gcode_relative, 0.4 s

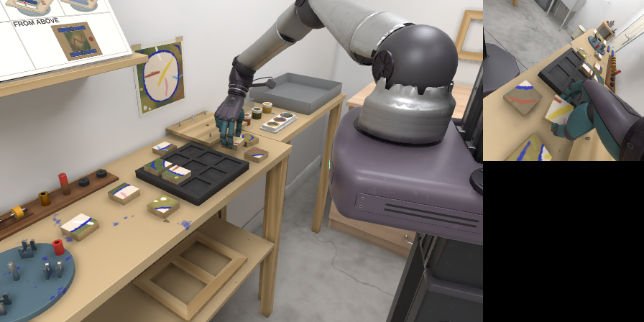R 470 -360 908, -1 0 -100, 12 99 0, 51, tips 15 14 124, 24 79 125, 6 79 125, -9 40 60, -21 40 54. Base. Camera 153 585 1385, 25 -84 -49, -95 -30 2

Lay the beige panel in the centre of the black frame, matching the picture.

G91 G1 X20.7 Y49.2 Z13.8 A1.4 B0.4 C-31.3 S36.2
M100 (ring) 0.1 0.9 -1.1
M100 (little) -0.5 0.9 -2.4
